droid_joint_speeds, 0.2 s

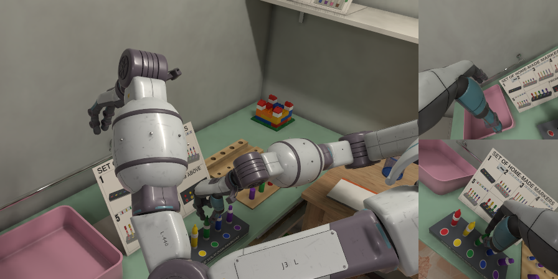R joints 57 20 -70 105 15 -85 65, 623 99 130, 0 0 -100, 99 12 0, 0, tips 20 43 152, 25 72 154, 9 55 78. L joints 67 44 -28 103 47 -96 29, 752 316 466, 0 0 -100, -100 0 0, 119, tips 22 14 152, 30 -130 154, 6 -130 154. Torso joints 541. Base. Camera 22 889 1050, 52 -67 -54, -77 -64 6

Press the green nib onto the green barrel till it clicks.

[0.00, 0.00, 0.00, 0.00, 0.00, 0.00, 0.00, 1.00, -0.005, -0.033, 0.010, -0.004, 0.032, 0.012, 0.000, 0.000, 0.000, 0.00, 0.00, 0.00, 0.00, 0.00, 0.00, 0.00, 0.00, 0.000, 0.000, 0.000, 0.000, 0.000, 0.000, 0.000, 0.000, 0.000, 0.000, 0.000, 0.000, 0.00]
